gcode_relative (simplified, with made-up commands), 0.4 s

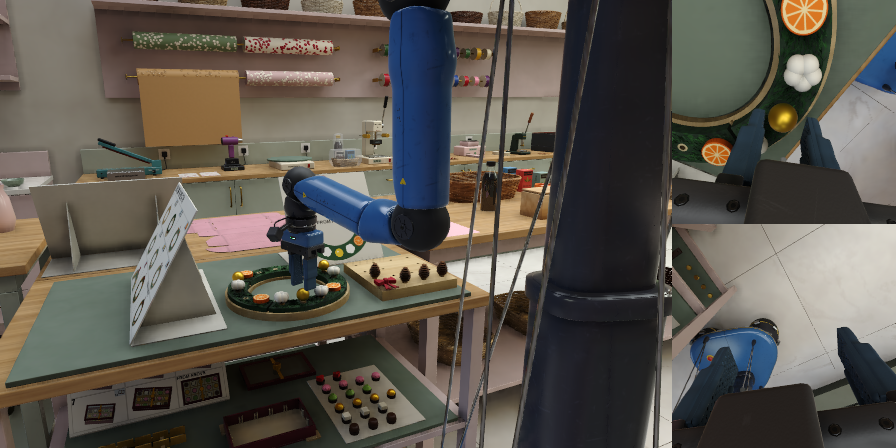R 554 -414 210, 0 0 -100, 0 -100 0, 94. L 310 398 90, 0 0 -100, -77 -63 0, 36. Base. Camera -683 404 466, 97 -8 -24, -9 -100 -1

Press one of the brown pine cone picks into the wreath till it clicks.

T2 G91 G1 X28.2 Y-72.1 Z7.4
